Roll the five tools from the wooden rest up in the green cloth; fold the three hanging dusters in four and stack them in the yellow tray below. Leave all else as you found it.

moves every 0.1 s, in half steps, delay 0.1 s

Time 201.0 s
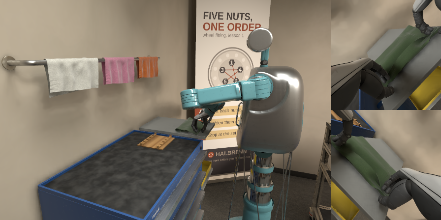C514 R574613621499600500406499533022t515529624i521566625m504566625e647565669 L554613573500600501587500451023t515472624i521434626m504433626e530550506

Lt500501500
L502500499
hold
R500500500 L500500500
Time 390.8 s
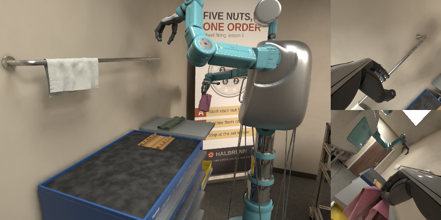C514 R574570661475583450464444425000t515544622i521557625m504555624e648529667 L499480538473595515583531454036t515479624i521428625m504427625e534495470

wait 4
R500504500e502510499 L500504500
R500512500e500526496 L500512500e498516505
R500520500e500536496 L500520500e495526509
R498526501e500540496 L498528501e495532509
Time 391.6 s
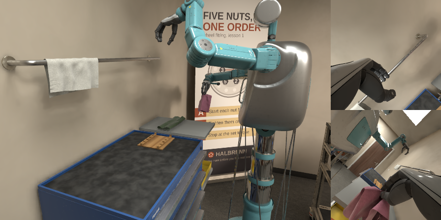C514 R574572661475583450464444425000t515544622i521557625m504555624e648534666 L499481538473595515583531455036t515479624i521428625m504427625e534498471

R500534500e500548496 L498536501e494540507
R500542500e500554496 L500542500e494544507
R500548500e498558496 L500548500e494550505
R500554500499500498500e498560495 L500554500e495554502
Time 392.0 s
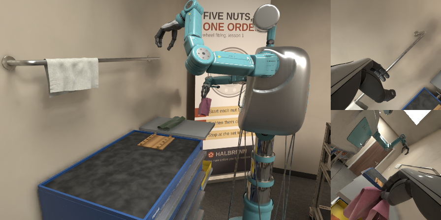C514 R574580661475583450464444425000t515544622i521557625m504555624e648545666 L499490538473595515583531454036t515479624i521428625m504427625e533508472

R500552500e498558496 L498550501e495552502
R500548500e499556498 L497546499e494550505
R500542500e502552499 L500544500e494546507
R500542500e502550499 L500544500e494544505
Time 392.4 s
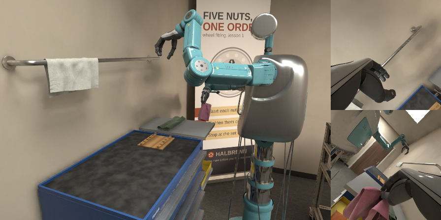C514 R574591661476583450464444425000t515544622i521557625m504555624e648557665 L499500538473595515583531455036t515479624i521428625m504427625e531519473

R500544500e502550499 L500544500e494544505
R500542500e503550501 L500542500e492542506
R498542501e503550501 L500542500e492544506
R500544500e503552501 L500544500e492546506
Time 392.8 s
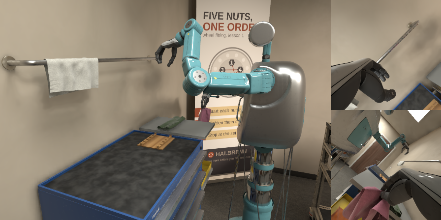C514 R574600661476583450464444425000t515544622i521557625m504555624e648568665 L499509538473595515583531455036t515479624i521428625m504427625e530528474

R500546500e502554499 L500546500e492546506
R500544500e503552501 L498544501499500498500e492544506
R500544500e501552502 L498544501e492544506
R500544500e503550501 L501544502e492546506
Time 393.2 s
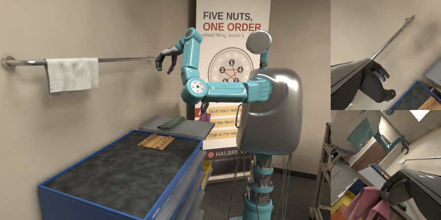C514 R574609661476583450464444425000t515544622i521557625m504555624e648579665 L499519538473595515584530454036t515479624i521428625m504427625e528538475

R500542500e501550502 L501542502e492544506
R500542500e501550502 L500542500e491546504
R500542500e501550502 L500542500e491544504
R500540500e501548502 L500542500e491544504
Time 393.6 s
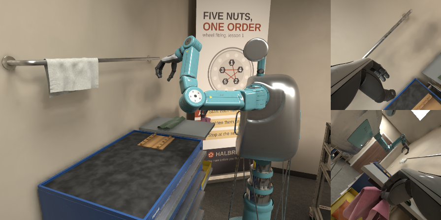C514 R574619661476583450464444425000t515544622i521557625m504555624e649590666 L499528538473595515584530454036t515479624i521428625m504427625e526548476

R500540500e502546504 L500540500e491542504
R500542500e501548502 L498542501e489544505
R500542500e501548502 L498540501e489542505
R500538500e501548502 L500538500e490540507
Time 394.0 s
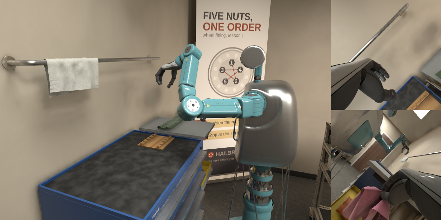C514 R574627661476583450464444425000t515544622i521557625m504555624e649600666 L499537538473595515584530454036t515479624i521428625m504427625e524557477

R500538500e502548504 L500538500e489540505
R500540500e502550504 L500540500e488540503
R498544501e501552502 L500544500e489542500
R500544500e501552502 L500544500e490540498
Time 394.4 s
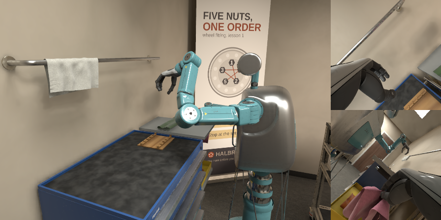C514 R574636661476583450464444425000t515544622i521557625m504555624e649610667 L499545538473595514584530454036t515479624i521428625m504427625e522566477

R500542500e501552502 L499542498e491536495
R500542500e501552502 L499542498e490538493
R500544500e500552500 L502544499e490538493
R500542500e502552499 L502542499e490534493
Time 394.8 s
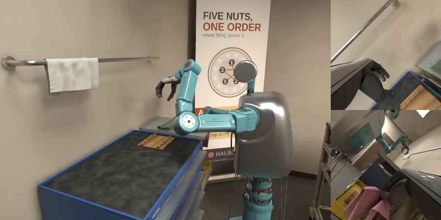C514 R574645661476583450464444425000t515544622i521557625m504555624e650621667 L499555538473595515584530454036t515479624i521428625m504427625e520574476

R500536500e501552502 L502536499e489532496
R499530498e503550503 L500530500e487530501
R500524500e503542501 L502524499e490524502
R502516499e499530498 L502514499501500502500
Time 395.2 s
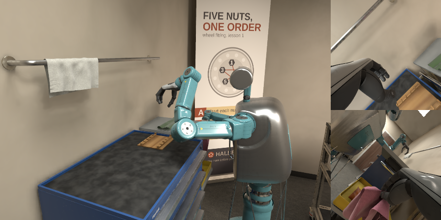C514 R574652661476583450464444425000t515544622i521557625m504555624e650632668 L499562538473595514584530454036t515479624i521428625m504427625e518580476

Re498516495 L504506498
hold
hold
R500504500500500500500
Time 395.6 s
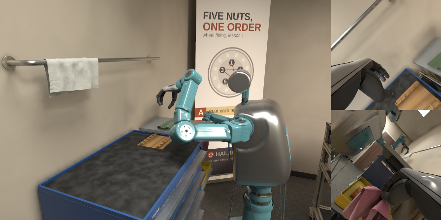C514 R574653661476583450464444425000t515544622i521557625m504555624e650634667 L500563537472595515583531455036t515479624i521428625m504427625e518581476

hold
hold
hold
hold
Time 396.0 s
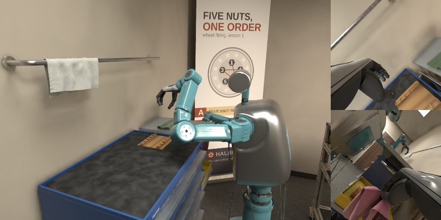C514 R574654661476583450464444425000t515544622i521557625m504555624e650634667 L499563537472595515583531455036t515479624i521428625m504427625e518581476

hold
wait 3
R497500497
R494502492
R489504485498500501500
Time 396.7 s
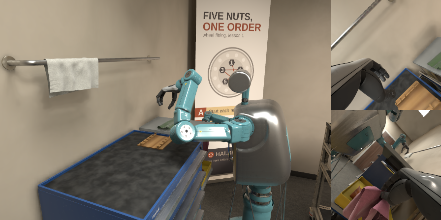C514 R574654660476583450464444425000t515544622i521557625m504555624e649634667 L499563538473595515583531455036t515479624i521428625m504427625e518581476

R486506480496500502500
R481508471495500502500
R477510464
R473512460495498504500
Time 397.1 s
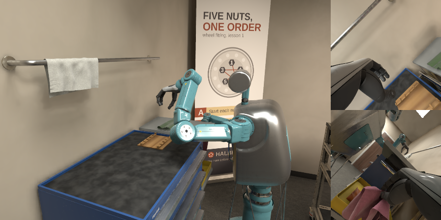C514 R570655655475581447464442427000t515544622i521557625m504555624e648637664 L499563538473595515583531455036t515479624i521428625m504427625e518581476

R470514454495498504500
R468514453495500502500
R470514452495500502500
R470514452495498502500
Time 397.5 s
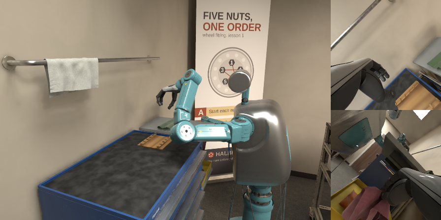C514 R563658645473579444467438429000t515544621i521557625m504555624e644641660 L499563537473595515583531455036t515479624i521428625m504427625e518581476

R470516452495500502500
R470516452495500502500
R471516451
R471516451498500501500
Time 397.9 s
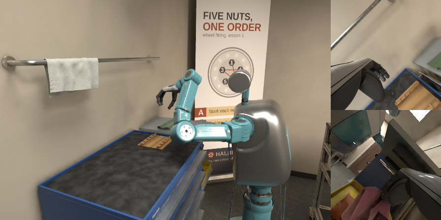C514 R557661634473576441468435431000t515544621i521557625m504555624e640645656 L499563538473595515583531455036t515479624i521428625m504427625e518581476

R471516451498500501500
R472518453
R472518453499500503500
R471516451
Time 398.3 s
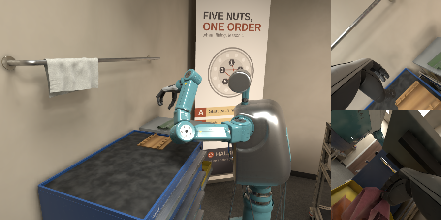C514 R551665624472575440469434431000t515544621i521557625m504555624e635649651 L499563538473595515583531455036t515479624i521428625m504427625e518581476

R473514451498500501500
R473512451
R472512453
R472510453502502499500
